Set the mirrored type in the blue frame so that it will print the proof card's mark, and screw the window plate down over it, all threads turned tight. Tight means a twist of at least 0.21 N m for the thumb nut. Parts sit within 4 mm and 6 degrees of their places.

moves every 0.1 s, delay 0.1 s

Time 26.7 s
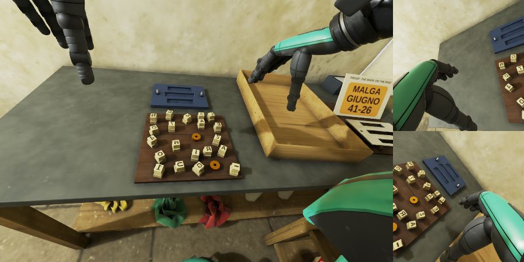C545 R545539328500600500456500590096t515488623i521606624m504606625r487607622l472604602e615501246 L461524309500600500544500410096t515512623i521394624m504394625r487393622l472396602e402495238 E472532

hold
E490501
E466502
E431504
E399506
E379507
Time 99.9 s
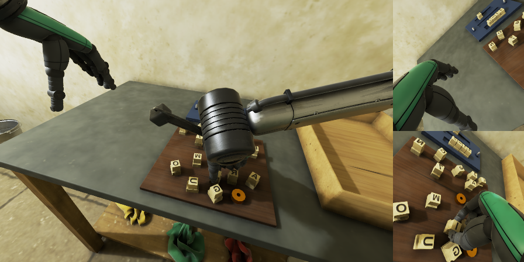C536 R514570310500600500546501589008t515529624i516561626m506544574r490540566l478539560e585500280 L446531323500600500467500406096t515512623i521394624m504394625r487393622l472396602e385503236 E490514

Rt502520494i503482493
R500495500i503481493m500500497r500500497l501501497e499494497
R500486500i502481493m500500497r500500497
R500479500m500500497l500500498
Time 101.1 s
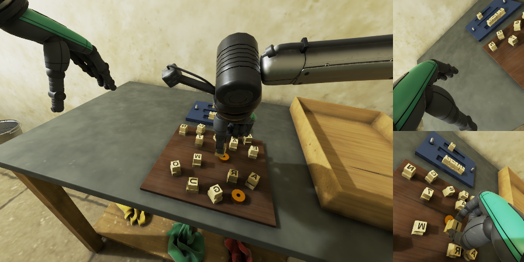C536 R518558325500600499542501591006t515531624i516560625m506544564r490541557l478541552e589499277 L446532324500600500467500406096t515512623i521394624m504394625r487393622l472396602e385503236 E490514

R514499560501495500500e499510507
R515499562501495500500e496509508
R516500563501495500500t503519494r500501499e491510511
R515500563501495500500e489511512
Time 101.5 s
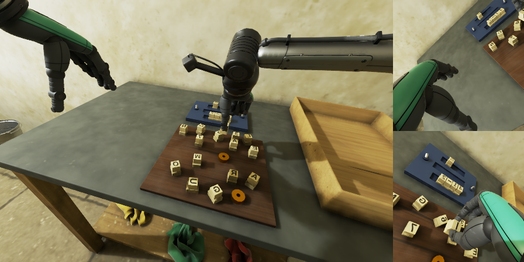C536 R524558349500600499536501593007t515531624i516560625m506545563r490542557l478541551e588502279 L446532324500600500467500406096t515512623i521394624m504394625r487393622l472396602e385503236 E490514

R515501563501495500500e484511514
R514501561502495500500
R514502557502495500500
R512504550501496500500
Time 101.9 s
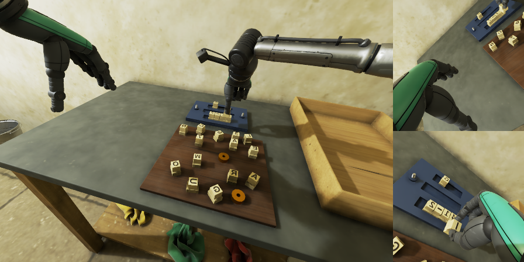C536 R531558373500600499530501596007t516531624i516560625m506545562r490543556l478541551e582506285 L446532324500600500467500406096t515512623i521394624m504394625r487393622l472396602e385503236 E490514

R510505543501497501500
R506507533501497501500
R504508523502498500500
R502507513
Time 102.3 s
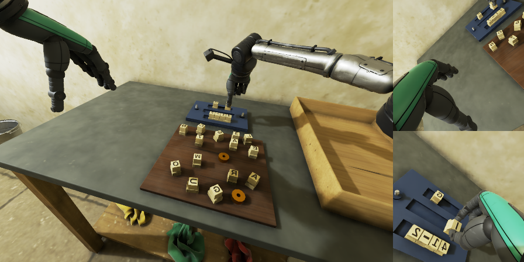C536 R535561389500600499525501597007t516531624i516560625m506545562r490543556l478541551e573513291 L446532324500600500467500406096t515512623i521394624m504394625r487393622l472396602e385503236 E490514

hold
R500501501
hold
hold
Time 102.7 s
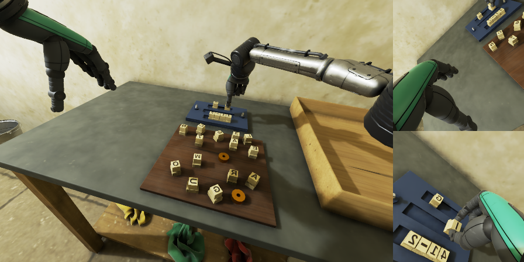C536 R535562392500600500525500597007t516531624i516560625m506545562r490543556l478541551e570515292 L446532324500600500467500406096t515512623i521394624m504394625r487393622l472396602e385503236 E490514

R500500500499500499500
R500502501499501498500
R500508501
R500512500e497500502
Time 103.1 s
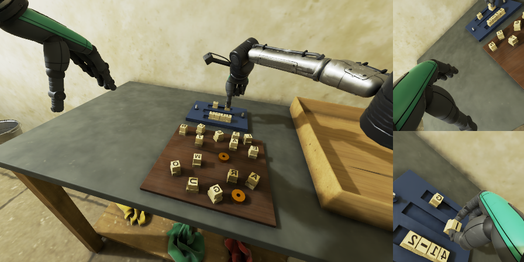C536 R535563392502600499526500597007t516531624i516560625m506545562r490543556l478541551e569515293 L446532324500600500467500406096t515512623i521394624m504394625r487393622l472396602e385503236 E490514

R500513499e500501501
R499510499500500500500
R500509499
R500508500
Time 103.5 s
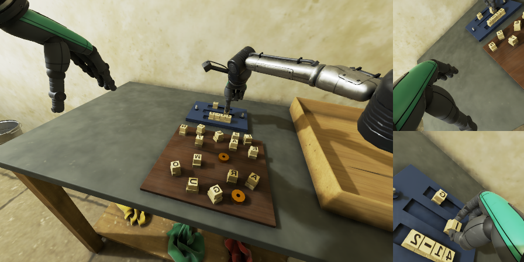C536 R535568392502600499526501597007t516531624i516560625m506545562r490543556l478541551e569517293 L446532324500600500467500406096t515512623i521394624m504394625r487393622l472396602e385503236 E490514

R500506500
R500504500
R500502499
hold
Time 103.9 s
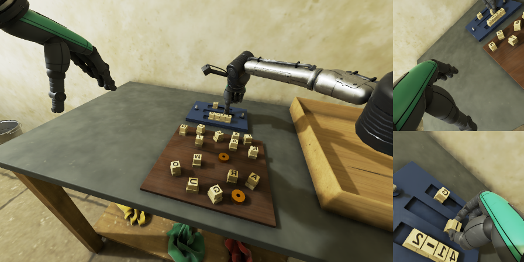C536 R535571392502600499526501597007t516531624i516560625m506545562r490543556l478541551e569518293 L446532324500600500467500406096t515512623i521394624m504394625r487393622l472396602e385503236 E490514

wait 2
Rt501510497i502490497
Rt500499500i500499500
Ri500501500
R500500500t500498500i500501500
Rt500498500i500502500
Rt500498500i499503500
Rt500493500i499509500m500499504r500500503l500499502
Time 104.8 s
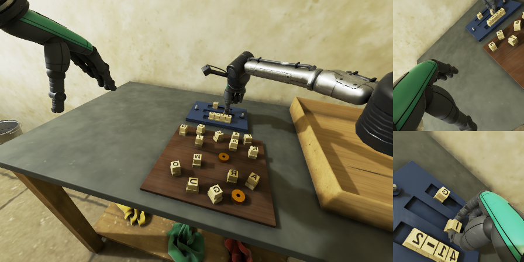C536 R535571392502600499526501597010t516528624i516562626m506545562r490543556l478541551e569518293 L446532324500600500467500406096t515512623i521394624m504394625r487393622l472396602e385503236 E490514

Rt500495500r500499504l501497503
Rm500499508r500498507l501498505
hold
Rm500500506r500500504
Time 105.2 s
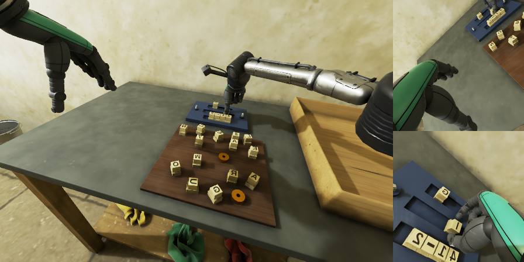C536 R535571392502600499526501597019t516523624i515571626m506544567r490541560l479539554e569518293 L446532324500600500467500406096t515512623i521394624m504394625r487393622l472396602e385503236 E490514

Rm500500504r500500502l500500502
Rm500500502r500500502
Rm500500502l500500502
R500497500r500500502l500500502
R500495500
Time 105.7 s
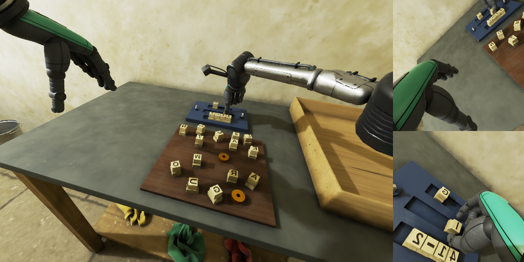C536 R535571392502600499526501597020t515522624i515571626m507543573r490541565l479539558e569518293 L446532324500600500467500406096t515512623i521394624m504394625r487393622l472396602e385503236 E490514

R500493500
R500492499
R500489499
R500485500
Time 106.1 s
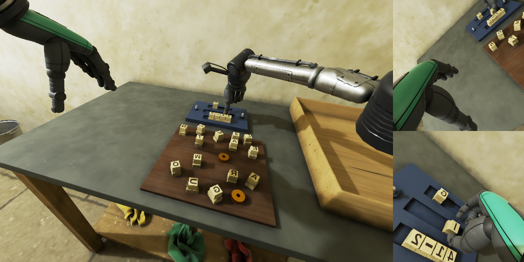C536 R535569392502600499526501597020t515522624i515571626m507543574r490541566l478539560e569517293 L446532324500600500467500406096t515512623i521394624m504394625r487393622l472396602e385503236 E490514

R500483500
R500484500
R501488500
R500493500
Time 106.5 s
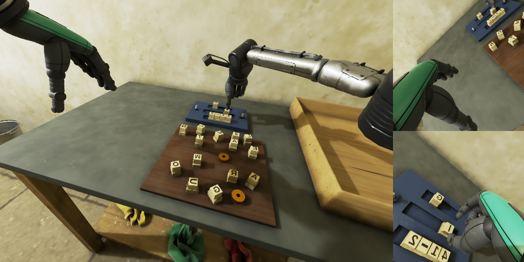C536 R535563392502600499526501597020t515522624i515571626m507543574r490541566l478539560e568515293 L446532324500600500467500406096t515512623i521394624m504394625r487393622l472396602e385503236 E490514

hold
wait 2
Lm500501500
Li498500500m500515500r500508501l500501501
Li496500500m500547485r500538496l502520507
